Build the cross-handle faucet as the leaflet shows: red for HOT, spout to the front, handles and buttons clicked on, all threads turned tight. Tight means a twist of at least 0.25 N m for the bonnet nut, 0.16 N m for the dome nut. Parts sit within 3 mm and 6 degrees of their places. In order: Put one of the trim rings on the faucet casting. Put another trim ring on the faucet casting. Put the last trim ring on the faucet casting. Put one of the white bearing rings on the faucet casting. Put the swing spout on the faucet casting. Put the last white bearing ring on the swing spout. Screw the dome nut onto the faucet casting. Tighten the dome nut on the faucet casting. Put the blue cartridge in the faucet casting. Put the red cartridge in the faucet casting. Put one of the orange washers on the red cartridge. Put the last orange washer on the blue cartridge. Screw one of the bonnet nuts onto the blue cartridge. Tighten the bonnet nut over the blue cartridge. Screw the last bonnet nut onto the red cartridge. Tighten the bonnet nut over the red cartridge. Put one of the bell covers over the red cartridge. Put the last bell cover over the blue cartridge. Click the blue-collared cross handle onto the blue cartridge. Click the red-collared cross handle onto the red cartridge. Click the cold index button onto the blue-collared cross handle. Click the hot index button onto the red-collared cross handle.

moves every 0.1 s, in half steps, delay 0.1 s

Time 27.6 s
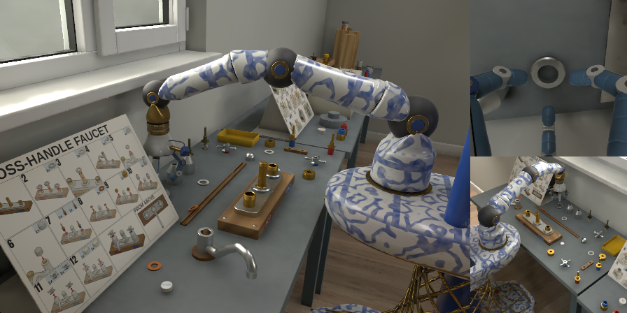C522 R456626505502600501412502453055t500464637i531517637m469518637e532539492

R499548503
R499550503
R499544503
R499530503
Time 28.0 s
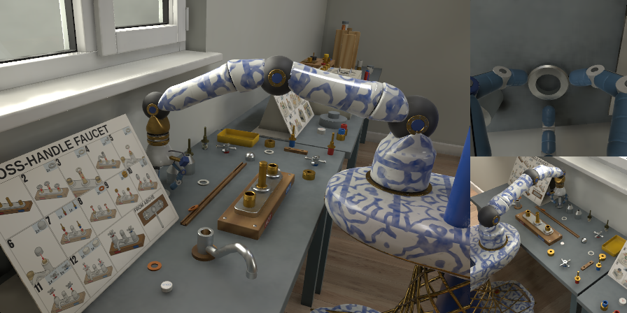C522 R455635506502600501412502453055t500464637i531517637m469518637e530544493

R500514500
Ri501501501
hold
Ri501501502
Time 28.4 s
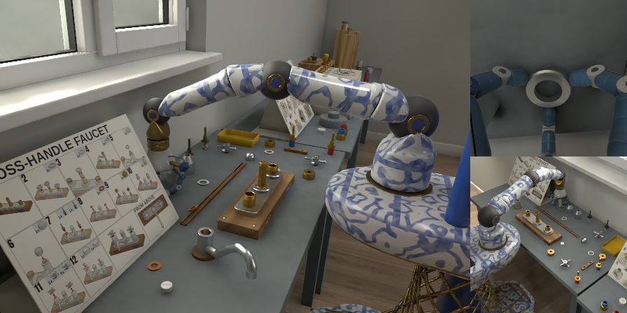C522 R455637506501600501412502453055t500464636i531517636m469518636e530546493

Rt500502499i497499497m503498497
R500514500t500505496i495498497m505497496
R500516500
R500512500t500502501i498499500m502499500
R502506499t500504501i494496499m507496499
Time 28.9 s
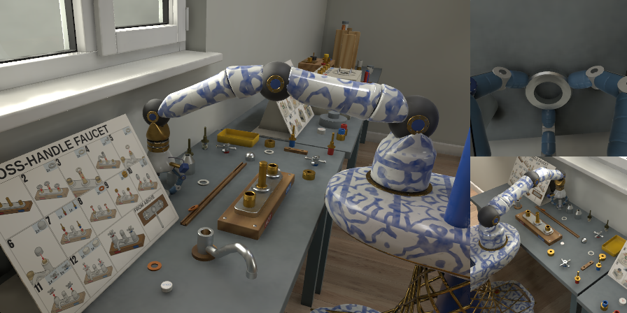C522 R455638506501600501412502453051t500466633i529516633m471517633e530547493

R506488498t500508499i489494497m511494497
R511466496t500509498i488493496m512493496
R529438487t500509497
R550426479498498501500
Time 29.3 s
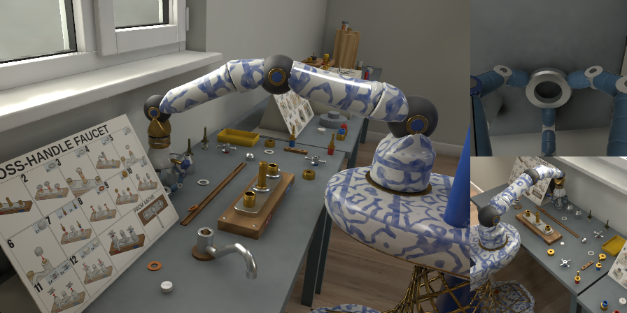C522 R457634505501600501412502453049t500467635i528516634m472516634e530543493

R570430469499494498500
R583440464499492498500e555388477
R591448459499490498500
R596454455499488498500
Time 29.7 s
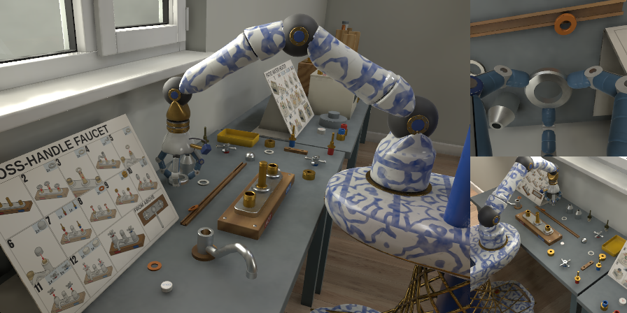C522 R469622500501600501413501450049t500467635i528516634m472516634e540519490

R596464455499488498500
R598470454499488498500
R598476454499490496500
R597480457500492496500
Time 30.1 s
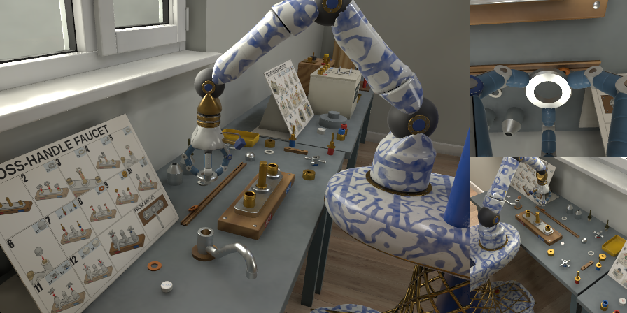C522 R492613489500600501419501442049t500467635i528516634m472516634e554501485

R586488461
R571494467499496498500
R551502476
R534506483
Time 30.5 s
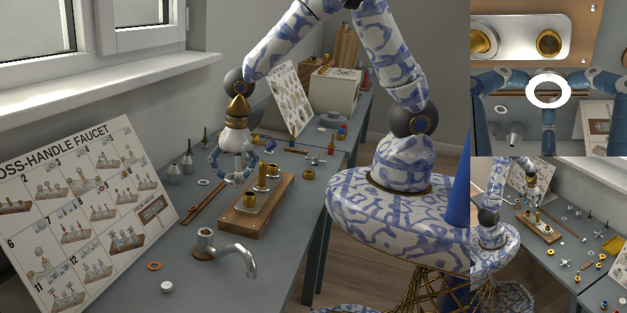C522 R509611481500600501421501439049t500467635i528516634m472516634e566492482

R518506491
hold
hold
hold
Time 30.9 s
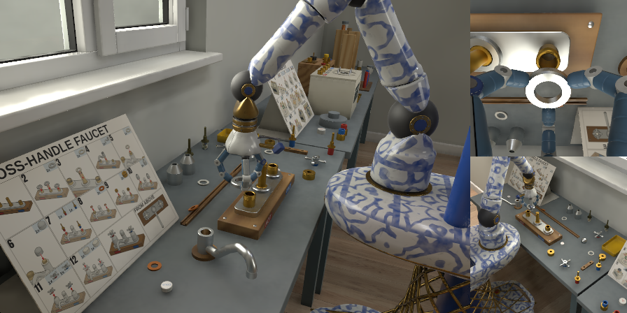C522 R512612480501600501421502439049t500467635i528516634m472516634e568490481

R513506495
R524514491
R526518490
R522520491
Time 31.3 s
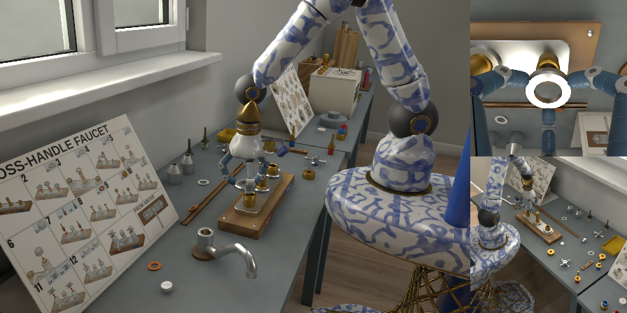C522 R515613479501600501421502439049t500467635i528516634m472516634e569490481

R515520494
R507516497
R502514499
R500516500
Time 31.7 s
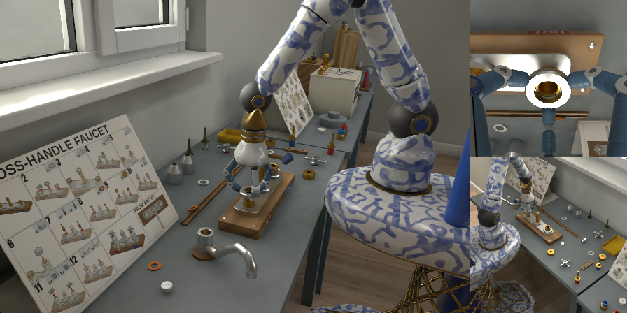C522 R518618477501600501421502439049t500467635i528516634m472516634e568491480

R500524500
R500532500
R500530500
R501524502
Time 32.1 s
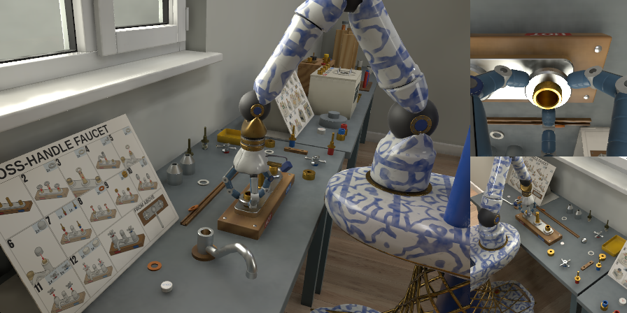C522 R518623477501600501421502439049t500467635i528516634m472516634e564493480

R501512502
R500504500
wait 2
Rt500505498i494497498m506496498
R500498500500498500500t500500499i499500500m501500500
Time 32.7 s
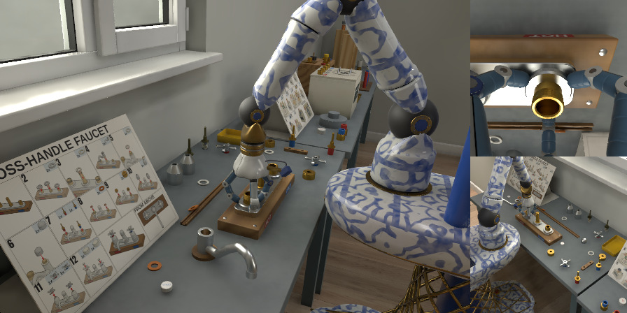C522 R518626477501600501421502439049t500467635i528516634m472516634e562495480

Rt500499501i501500501m499500501
R500494500500498500500i501501502m499501502
R498482501500500500500t500499502i501500502
R494468507500502500500t500499502m500500502
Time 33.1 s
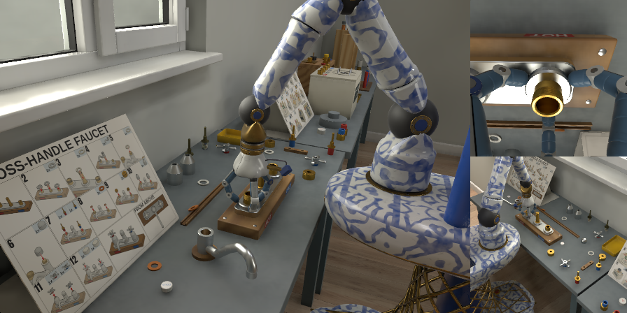C522 R518625477501600501422502438053t500465636i530517636m470517636e562494480

R485446516t500499501i500500501m500500501
R476432528500502500500m499500500
R465436548498504501500i501501501
R453450567498504501500i501501500
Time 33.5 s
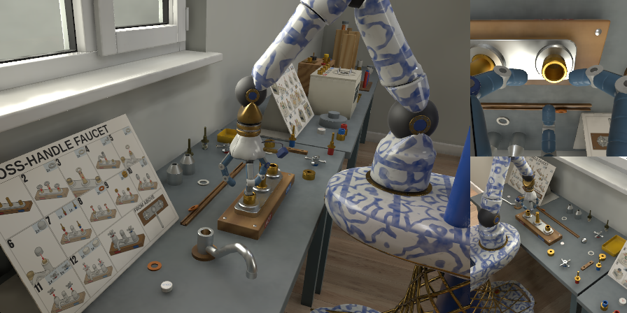C522 R514613482501600501421501439054t500464638i530517637m470517637e568491482

R447474580500504500500
R445494585500506500500
R445510585501506502500
R447522585501506502500
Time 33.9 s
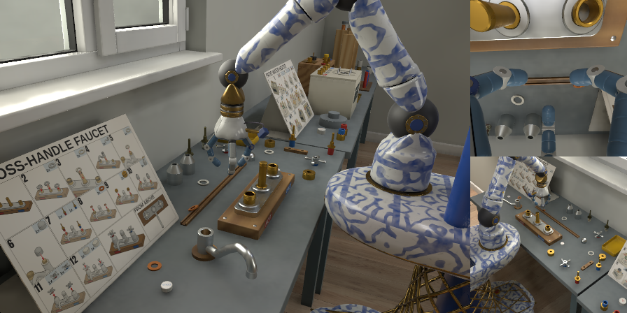C522 R503609499501600500418501442055t500464637i531518637m469517637e565493488

R450532583
R451538581501504502500
R454544575501504502500
R458548569501504502500
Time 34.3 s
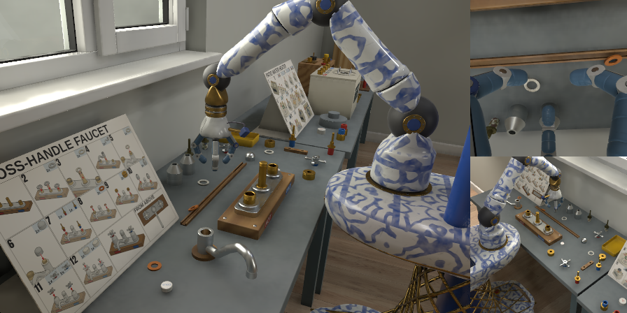C522 R492616516501600500416501445055t500464637i531518637m469518637e556502497

R464548558
R474542544
R483536528
R489530517
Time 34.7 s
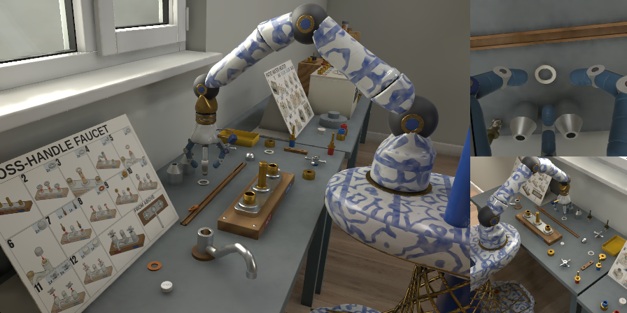C522 R486625527501600499416500446055t500464637i531518637m469518637e548514505

R495518508
hold
hold
hold
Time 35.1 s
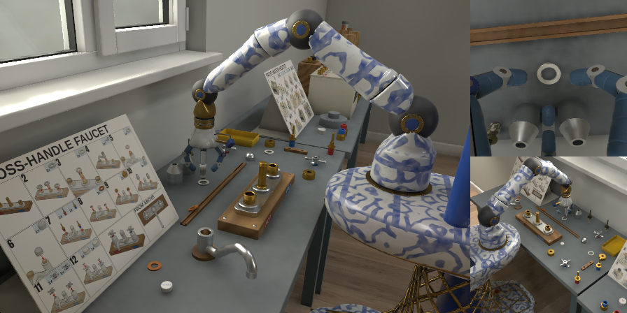C522 R485628529500600500416500446055t500464637i531518637m469518637e546517506

R502512499t500502498i498499497m502499497
R502526499t500505495i496497495m504498495
R500536500i496497496m504498496
R500538500
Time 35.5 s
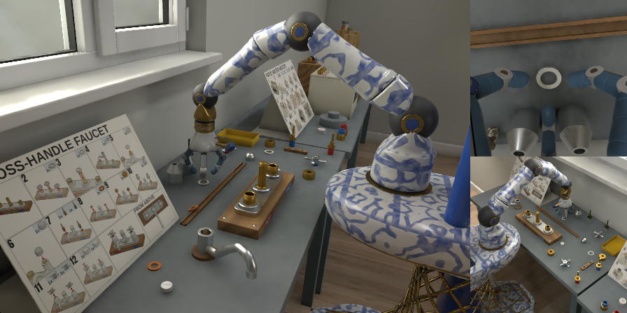C522 R485632529500600500416500446048t500468634i528516633m472516633e545518507

R502532499
R502522499t500500502i499500500m501499500
R500510500t500501502i495497498m505497498
Rt500499501i499500500m501500500
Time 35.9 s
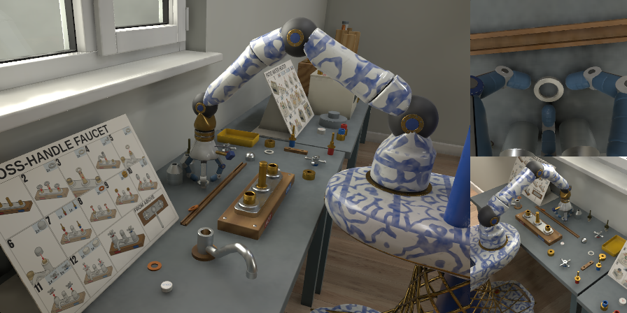C522 R485638529500600500416500446045t500469633i527515632m474515632e543522507

Rt500502498i495498498m504498498
Rt500501499i502501501m498501501
Ri499499501m501499501
Rt500506500i497498501m503498501
hold
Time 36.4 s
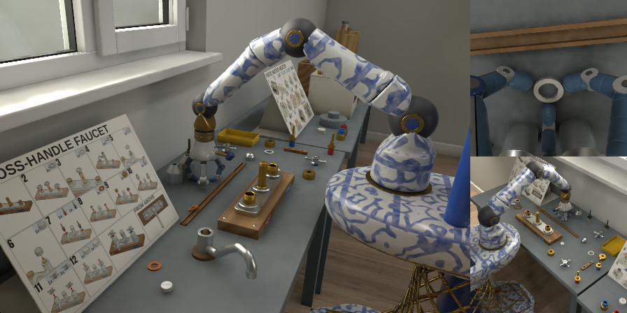C522 R485638529500600500416500446041t500470633i524514632m476514632e543522508

Rt500505500i496498500m504498500
Rt500503500i496498500m504498500
Rt500499499i499499499m501499499
Rt500501498i496498497m504498497
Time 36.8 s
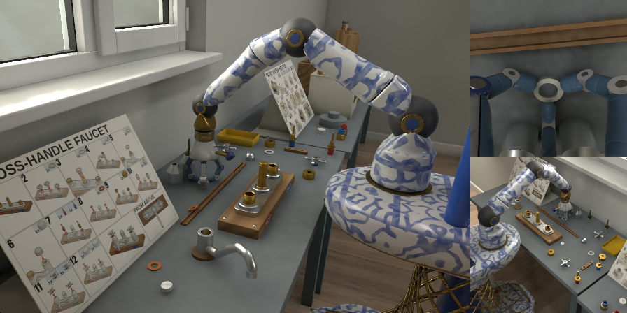C522 R485638529500600500416500446031t500476633i520512633m480512633e543522508

Rt500502498
R502498499t500503499i496498498m504498498
R509484495i496498499
R519466488t500504499i496497499m504497499
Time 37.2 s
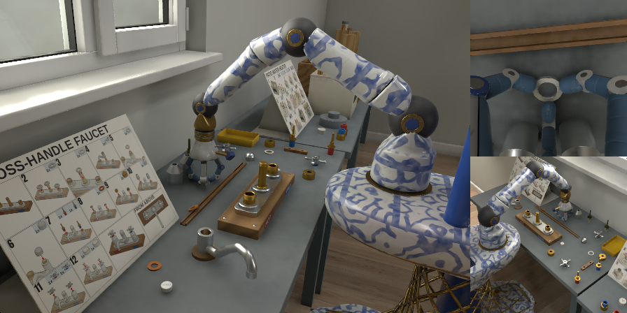C522 R485638529500600500416500446030t500476632i519511631m481511631e543522507

R536446476i495497498m505496498
R551434466500498500500t500505498i494496497
R563426459500496500500i493496496m506496496
R568426455499494498500t500506497m507495496
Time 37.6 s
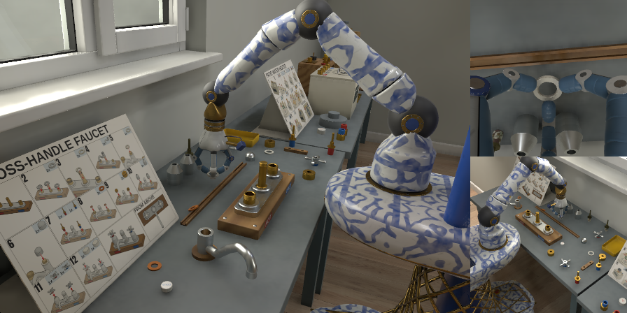C522 R494626523499600500416500445030t500476632i519511632m481511632e550511504

R571430451499492498500
R573432451499492498500
R573434451499494498500
R573438451499494498500
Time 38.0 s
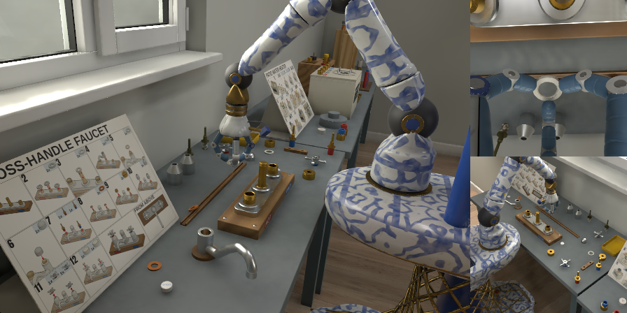C522 R509611513499600501419499441030t500476632i519511632m481511632e565495497

R566448455
R556460462
R542476471497498497500
R531488480
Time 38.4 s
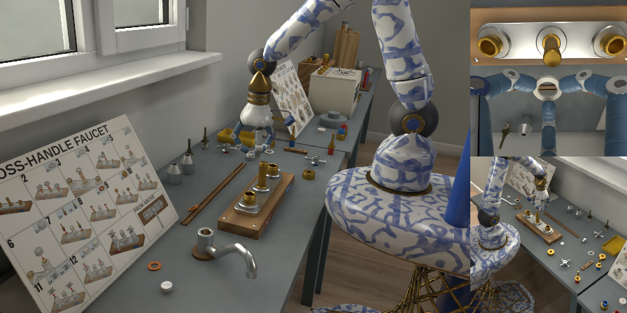C522 R522601504499600501420499440030t500476632i519511632m481511632e581485490

R515496490
hold
hold
hold
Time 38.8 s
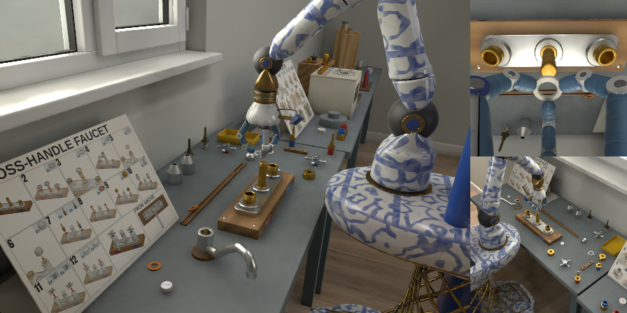C522 R524600502500600500421499439030t500476632i519511632m481511632e584483488

R509508495
R516518492i493495496m506494496
R514522492
R507518495
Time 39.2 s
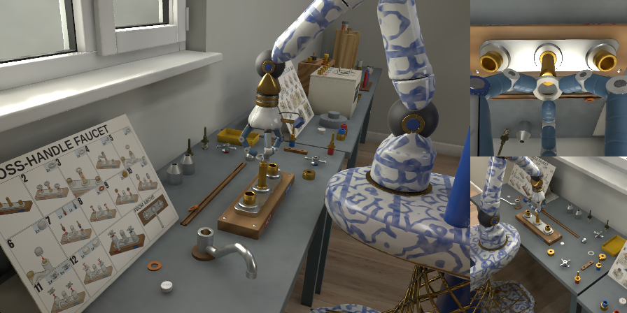C522 R527603501500600500421500439030t500476633i519510632m481511632e584483488

R503516497
R502514499
R500520500
R500528500
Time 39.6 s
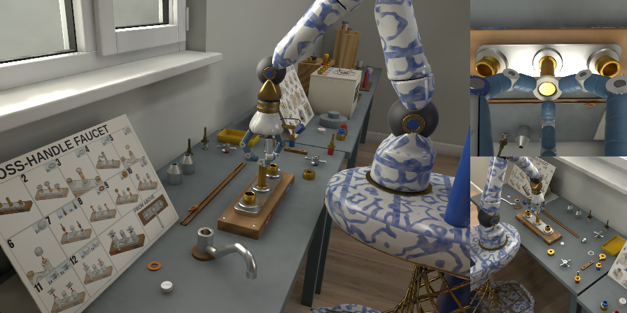C522 R527606500500600500421500439030t500476633i519510632m481511632e582484489

R500540500
R500548500
R500552500
R500550500
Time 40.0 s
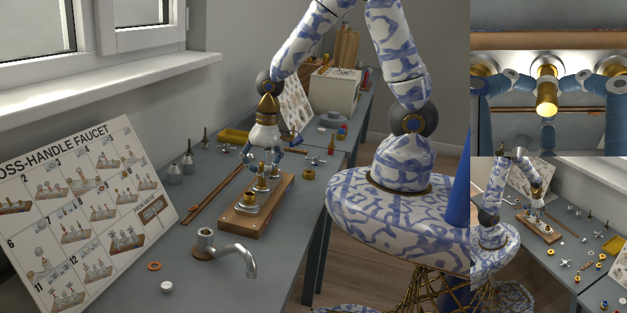C522 R527614500500600499421500439030t500476633i520510632m481511632e576487491

R500538500
R500526500
R500512500
hold
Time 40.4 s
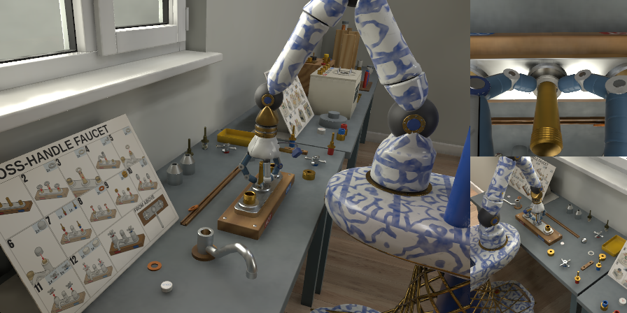C522 R527623500500600499421500439029t500476632i519510632m481510632e570491493

hold
Rt500503498i497498498m503497498
R500502500500498500500t500500501i499500500m501500500
R500500500t500499500i501501500m499501500
R500496500500498500500t500498500i502501500m498501500
R502482499500500500500t500497500i503501500m497501500
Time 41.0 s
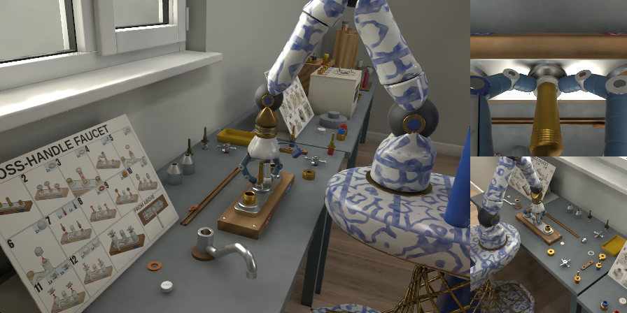C522 R527623500500600500421500438029t500476632i519510632m481510632e570491493

R506464493500502500500t500494500i506504500m494504500
R507440485500506500500t500494500i507505500m494505500
R503424473497506499500t500496500
R493422453495510498500
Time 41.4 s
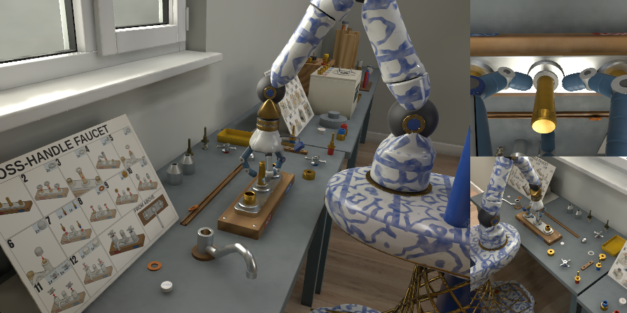C522 R528615499500600500420500440041t500470632i524513632m475513632e576487490

R481430434493514494500
R469450420492518490500
R458470413490522491500
R450492408489526489500
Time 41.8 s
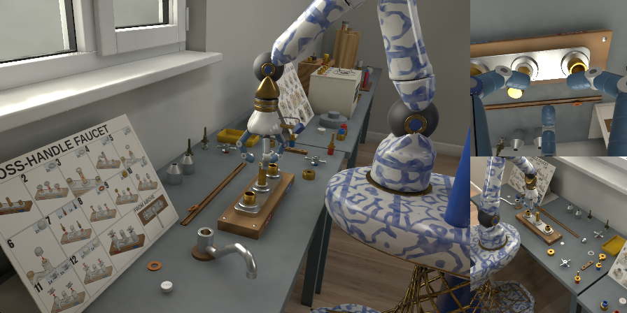C522 R525601486503600496415500448047t500468632i528516632m473515632e583483485

R448506408489528489500e441524480
R447518411489526489500
R446524414491526488500
R445530416491526488500
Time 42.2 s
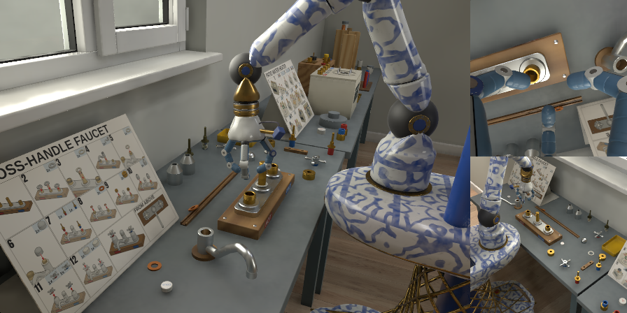C522 R514602467509599488406505465047t500468632i528516632m473515632e571488481

R444536421492522490500
R446540424493518492500
R448542430496514495500
R452540441497508497500
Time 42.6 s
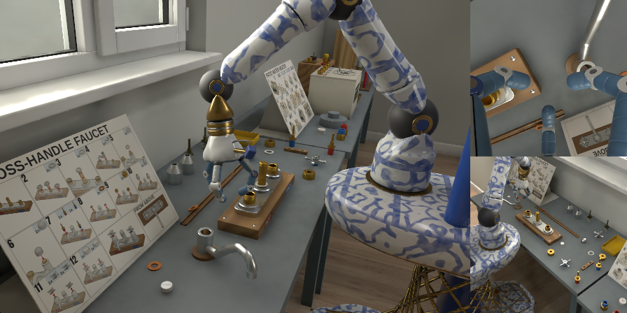C522 R502609450516597482403512481047t500468632i528516632m473515632e556499476

R460538455497504499500
R468532472
R477524483
R485512495
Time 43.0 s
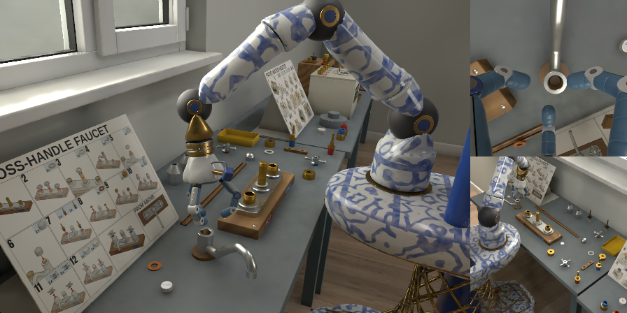C522 R494616440517596480402514484047t500468632i528516632m473515632e547509471

hold
hold
hold
R503518501
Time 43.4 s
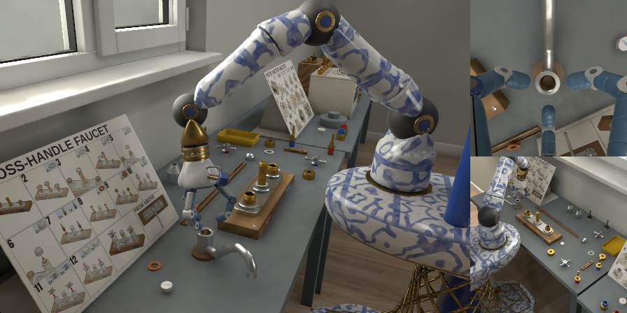C522 R492618440517597480402514484047t500468632i528516632m473515632e546510471

R503536501
R501550502
R501552502
R501544502
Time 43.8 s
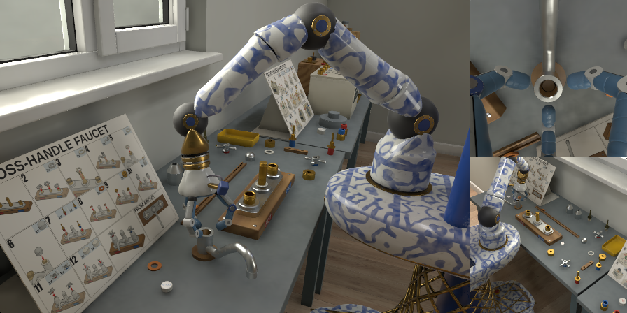C522 R492623440517597480402513484047t500468632i528516632m473515632e543513470

R501530502
R500514500499502503500
hold
hold
